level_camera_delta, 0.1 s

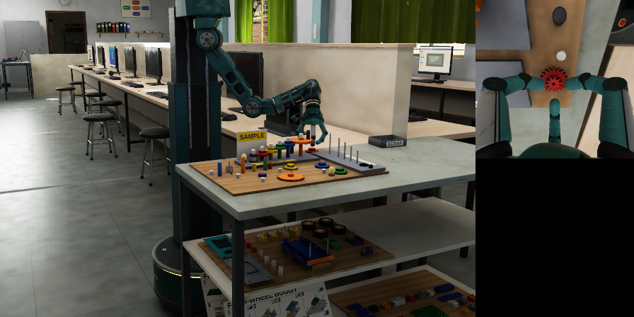R 312 431 1991, 0 100 0, 8 0 100, 37, tips 0 -27 137, 23 13 137, -23 13 137. Base. Camera 1241, 0 24 97, 100 0 0

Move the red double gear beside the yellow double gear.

R499502501500500500501t500500500i500500500m500500500 B500500500
